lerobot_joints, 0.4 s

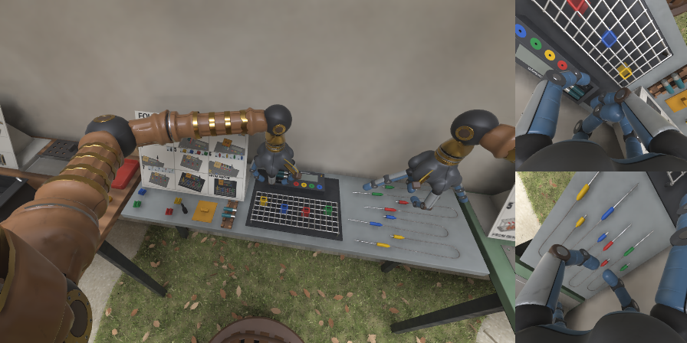R joints 70 86 -98 111 84 -84 41, 613 -408 134, 0 0 -100, 100 1 0, 15, tips 0 -18 163, 146 0 158, 0 18 163, -146 0 158. L joints 32 75 -94 106 71 -89 75, 639 46 90, 5 0 -100, -100 -1 -5, 0, tips 0 -14 158, 41 0 179, 0 24 113, -40 0 179. Torso joints 385. Base. Camera 113 10 765, 63 11 -77, 17 -99 0
{"right_j1.pos": 69.9, "right_j2.pos": 86.4, "right_j3.pos": -97.9, "right_j4.pos": 110.6, "right_j5.pos": 83.7, "right_j6.pos": -83.8, "right_j7.pos": 40.6, "right_grip.pos": 8, "right_thumb_x.pos": 0.0, "right_thumb_y.pos": -17.6, "right_thumb_z.pos": 162.8, "right_index_x.pos": 145.6, "right_index_y.pos": 0.0, "right_index_z.pos": 157.6, "right_middle_x.pos": 0.0, "right_middle_y.pos": 17.5, "right_middle_z.pos": 162.5, "right_ring_x.pos": -145.6, "right_ring_y.pos": 0.0, "right_ring_z.pos": 157.6, "left_j1.pos": 32.1, "left_j2.pos": 75.1, "left_j3.pos": -94.1, "left_j4.pos": 105.7, "left_j5.pos": 71.4, "left_j6.pos": -89.0, "left_j7.pos": 74.6, "left_grip.pos": 0, "left_thumb_x.pos": 0.0, "left_thumb_y.pos": -13.5, "left_thumb_z.pos": 157.6, "left_index_x.pos": 41.4, "left_index_y.pos": -0.1, "left_index_z.pos": 179.4, "left_middle_x.pos": 0.0, "left_middle_y.pos": 24.2, "left_middle_z.pos": 112.9, "left_ring_x.pos": -39.9, "left_ring_y.pos": -0.3, "left_ring_z.pos": 179.2, "t1.pos": 384.6, "forward.pos": 0.0, "left.pos": 0.0, "turn_left.pos": 0.0}

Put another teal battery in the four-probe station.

{"right_j1.pos": 69.8, "right_j2.pos": 86.3, "right_j3.pos": -97.9, "right_j4.pos": 110.5, "right_j5.pos": 83.6, "right_j6.pos": -83.7, "right_j7.pos": 40.5, "right_grip.pos": 8, "right_thumb_x.pos": 0.0, "right_thumb_y.pos": -17.5, "right_thumb_z.pos": 162.8, "right_index_x.pos": 146.3, "right_index_y.pos": 0.0, "right_index_z.pos": 157.5, "right_middle_x.pos": 0.0, "right_middle_y.pos": 18.1, "right_middle_z.pos": 162.7, "right_ring_x.pos": -146.3, "right_ring_y.pos": 0.0, "right_ring_z.pos": 157.5, "left_j1.pos": 45.7, "left_j2.pos": 75.4, "left_j3.pos": -96.3, "left_j4.pos": 115.8, "left_j5.pos": 73.0, "left_j6.pos": -90.3, "left_j7.pos": 72.1, "left_grip.pos": 0, "left_thumb_x.pos": 0.0, "left_thumb_y.pos": -15.5, "left_thumb_z.pos": 156.8, "left_index_x.pos": 40.2, "left_index_y.pos": -0.1, "left_index_z.pos": 179.1, "left_middle_x.pos": 0.0, "left_middle_y.pos": 25.7, "left_middle_z.pos": 113.5, "left_ring_x.pos": -39.6, "left_ring_y.pos": -0.3, "left_ring_z.pos": 179.1, "t1.pos": 385.4, "forward.pos": -0.1, "left.pos": 0.1, "turn_left.pos": 0.0}
